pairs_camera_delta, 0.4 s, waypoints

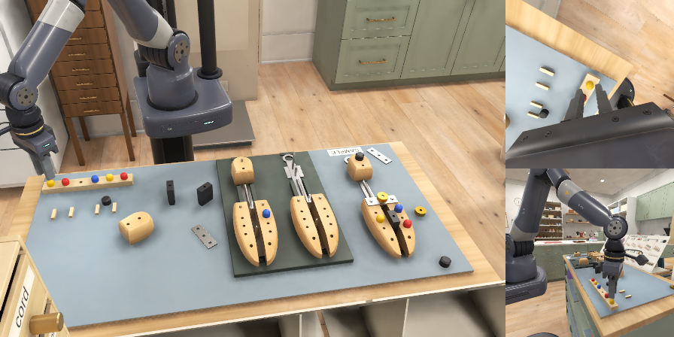R -509 8 1065, -1 77 64, -81 -39 45, 24. Base. Camera 766, 1 -77 -64

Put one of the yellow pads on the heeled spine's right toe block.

position x=+0 y=+23 z=+20 | base forward=+0 left=+0 turn_left=+0.0
